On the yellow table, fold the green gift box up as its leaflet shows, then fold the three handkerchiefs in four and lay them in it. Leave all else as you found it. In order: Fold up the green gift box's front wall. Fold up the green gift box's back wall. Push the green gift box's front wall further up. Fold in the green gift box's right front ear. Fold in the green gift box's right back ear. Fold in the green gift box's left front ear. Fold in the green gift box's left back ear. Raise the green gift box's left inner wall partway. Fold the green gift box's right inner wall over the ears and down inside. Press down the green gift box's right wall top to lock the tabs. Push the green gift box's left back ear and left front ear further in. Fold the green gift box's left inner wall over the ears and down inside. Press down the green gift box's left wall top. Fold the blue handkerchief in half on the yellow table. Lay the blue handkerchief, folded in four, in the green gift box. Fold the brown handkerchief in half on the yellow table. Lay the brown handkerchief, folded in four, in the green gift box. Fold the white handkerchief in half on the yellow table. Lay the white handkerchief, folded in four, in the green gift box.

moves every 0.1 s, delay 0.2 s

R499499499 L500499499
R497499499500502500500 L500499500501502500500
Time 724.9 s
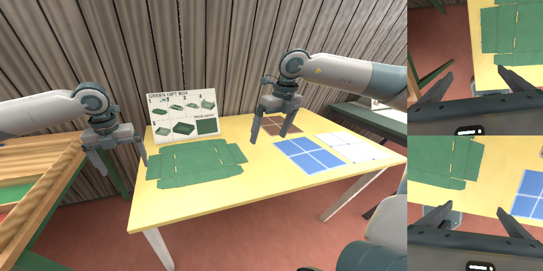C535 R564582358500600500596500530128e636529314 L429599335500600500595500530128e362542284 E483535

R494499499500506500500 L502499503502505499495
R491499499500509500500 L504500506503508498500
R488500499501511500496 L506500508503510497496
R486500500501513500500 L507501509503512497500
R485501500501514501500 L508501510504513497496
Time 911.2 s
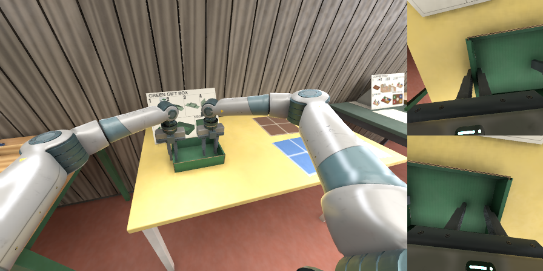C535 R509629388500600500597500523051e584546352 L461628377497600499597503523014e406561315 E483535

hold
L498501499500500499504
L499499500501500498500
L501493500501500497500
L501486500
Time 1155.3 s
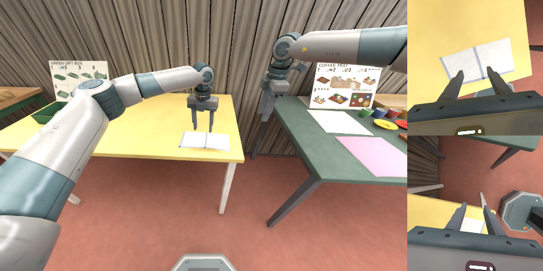C541 R568587379500600503499503400049e620514310 L500610382500600499598500478067e427546338 E500541

R506494503 L505503500501493500500
hold
L500500499500498500500
R499499499 L499499499
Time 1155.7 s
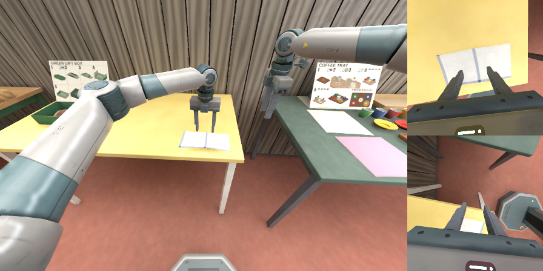C541 R570585381500600500499500400049e620514311 L502611382500600500599500487067e429547338 E500541

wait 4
R498499499
hold
hold
hold
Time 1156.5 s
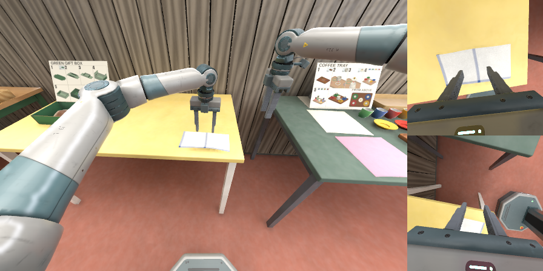C541 R570585381500600500500500400049e620514311 L502611382500600500599500488067e430547338 E500541

hold
L499502498
L498506498
L498511497
L498514497
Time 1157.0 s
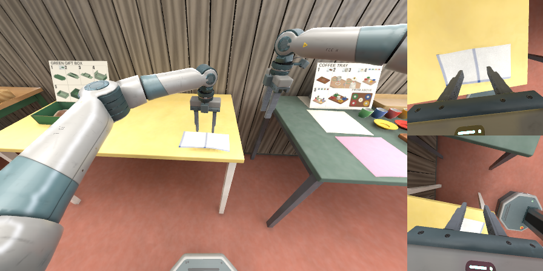C541 R570585381500600500500500400049e619514311 L502612382500600500599500488067e429548338 E500541

L498515497500499499500
L498516497
L499517498
L499518498
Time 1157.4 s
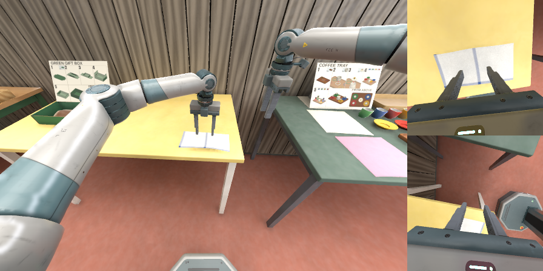C541 R570585381500600500500500400049e619514311 L502617382500600500599500489067e428551338 E500541

L499517499
L499516499501500500500e501508501
L499514499
L499512498
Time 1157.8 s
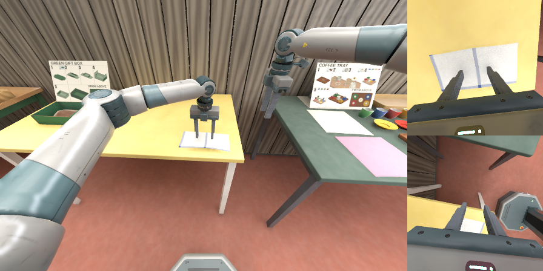C541 R570585381500600500500500400049e619514311 L502623382500600500599500489067e428554339 E500541

L499508499
hold
hold
L500499499
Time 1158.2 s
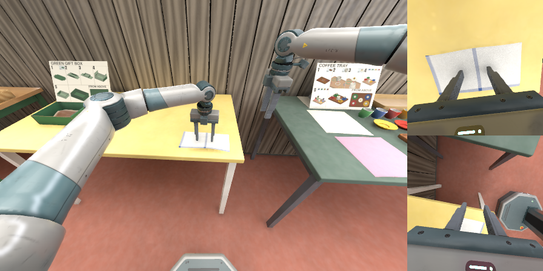C541 R570585381500600500500500400049e620514311 L502626381500600500599500489067e428556338 E500541

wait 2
L499500499
L499501499
L499503499
L499503499
L499504499
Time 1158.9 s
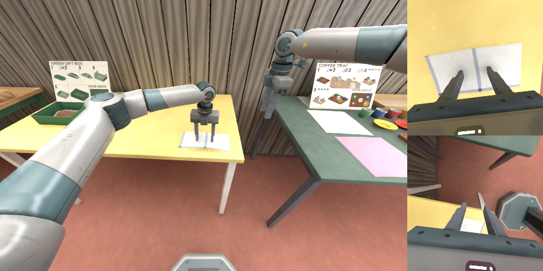C541 R570585381500600500500500400049e620514311 L502627381500600500599500489067e428556339 E500541

hold
L499503499500500500494
hold
hold
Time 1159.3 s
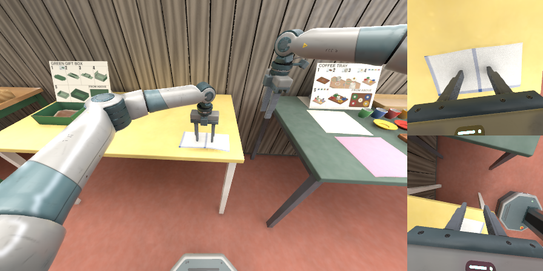C541 R570585381500600500500500400049e619515311 L502627382500600500599500489065e428556339 E500541

hold
L499503499500500500493
L499502499
hold
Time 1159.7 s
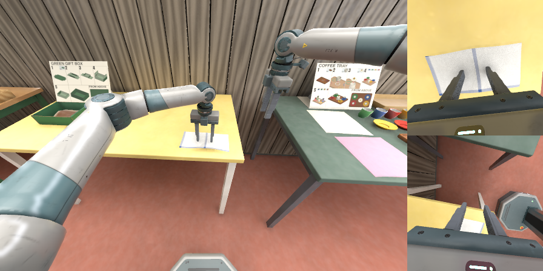C541 R570585381500600500500500400049e619515311 L502627382500600500599500489054e428556339 E500541

hold
L499502499500500500493
hold
hold
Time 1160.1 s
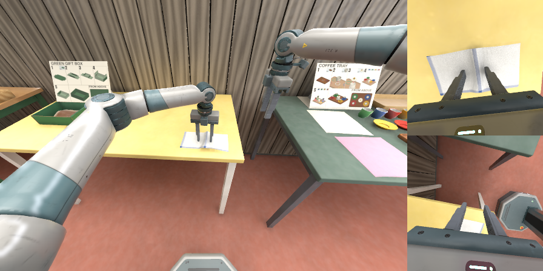C541 R570585381500600500500500400049e619515311 L502627382500600500599500489048e428556339 E500541

L499503499
L499503499500500500493
L499502499
hold
hold
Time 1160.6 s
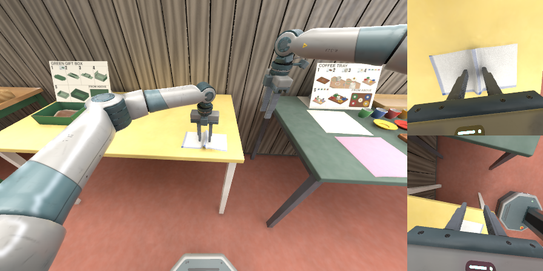C541 R570585381500600500500500400049e619515311 L502627382500600500599500489041e428556339 E500541

L499503499500500500493
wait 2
L499502499
L499502499500500500493
hold
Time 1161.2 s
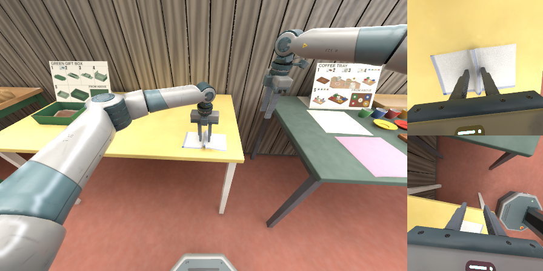C541 R570585381500600500500500400049e619515311 L502627382500600500599500489034e428556339 E500541

hold
hold
L499503499500500500494
hold
hold
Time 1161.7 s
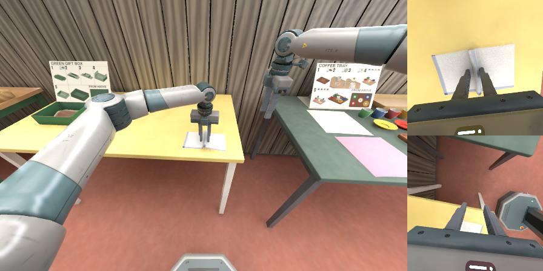C541 R570585381500600500500500400049e619515311 L502627382500600500599500489021e428556339 E500541

L499502499
L499502499500500500492
hold
hold
hold
